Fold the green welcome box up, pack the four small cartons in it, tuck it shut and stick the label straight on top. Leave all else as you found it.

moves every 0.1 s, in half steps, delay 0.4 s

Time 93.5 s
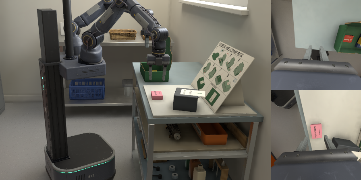C520 R526615601499600500600501502057e483518654 L520603767500600500510500400026e450526797

R497534500500500500522
R497570500500498500500
R499582499e532546486
R499572499
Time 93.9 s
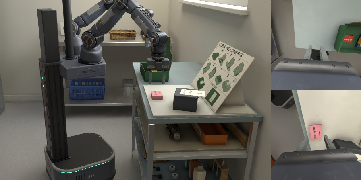C520 R526619601500600500600500502057e484519653 L520603767500600500510500400026e450526797

R497540500
R496512502
hold
hold
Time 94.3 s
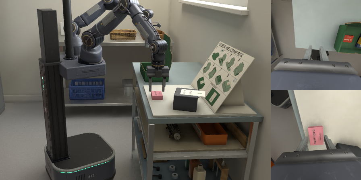C520 R526631600500600501600500503061e488525650 L520603767500600500510500400026e450526797

hold
hold
R497498500500500500474
hold
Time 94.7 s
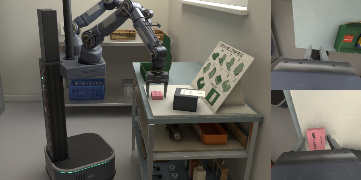C520 R526637600500600500600500503079e490528649 L520603767500600500510500400026e450526797

hold
hold
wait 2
R499480507499500499497
R501450520
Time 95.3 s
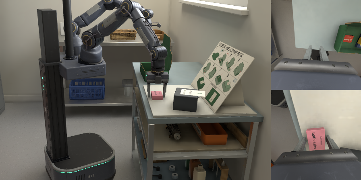C520 R526637600500600500600500503062e490528649 L520603767500600500510500400026e450526797

R501430548500498497500
R502428585500496497500
R503438610500496497500
R505446623500496497500
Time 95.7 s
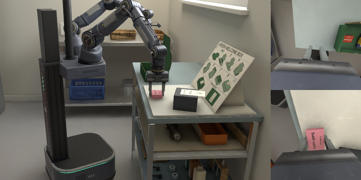C520 R527634601500600500600500503054e489527650 L520603767500600500510500400026e450526797

R502456626500496497500
R499464626501496499500
R498468630501496499500
R498472630
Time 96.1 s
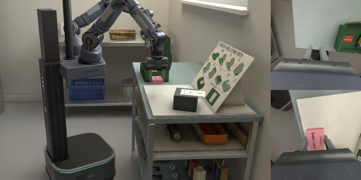C520 R528620621503600500600497505054e482513660 L520603767500600500510500400026e450526797

R498476633501498499500
R498482630501498499500
R496488632500498500500e492490534
R496492632
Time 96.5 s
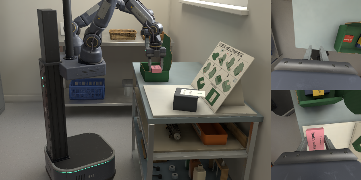C520 R528612649505600500600496508054e471502669 L520603767500600500510500400026e450526797

R496498634
R496502632500500503500
R499510629502500504500
R502520620502500504500
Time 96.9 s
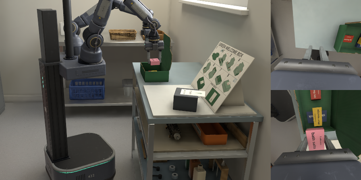C520 R528609678505600500599495510054e466498675 L520603767500600500510500400026e450526797

R503530599502500504500
R500538558502502504500
R501532523
R497516506
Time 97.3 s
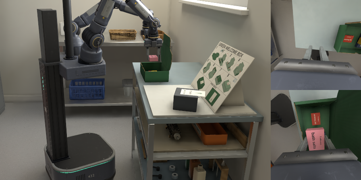C520 R528611706503600500600497510054e470499686 L520603767500600500510500400026e450526797

hold
hold
hold
hold
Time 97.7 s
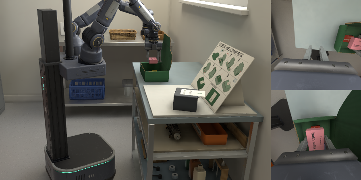C520 R528618717500600500600500509054e477503695 L520603767500600500510500400026e450526797

R499536501
R499572501
R497574500
R497556500
R497530500
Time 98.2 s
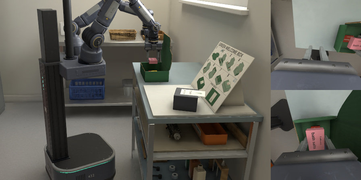C520 R528618717500600500600500509054e478503695 L520603767500600500510500400026e450526797

hold
hold
hold
R497498500500500500513
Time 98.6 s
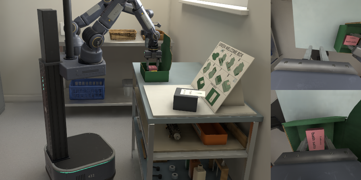C520 R528633717500600500600500509054e486510700 L520603767500600500510500400026e450526797

hold
hold
hold
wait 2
R497492500e497498509 L492498500
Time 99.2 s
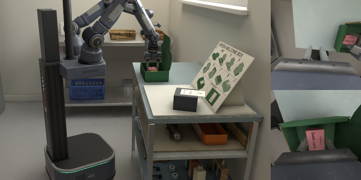C520 R528635717500600500600500509054e487511700 L520603767500600500510500400026e450526797

R497462500 L467498499
R491428497 L439498497
R463418481 L414498495
R431430465 L404498494
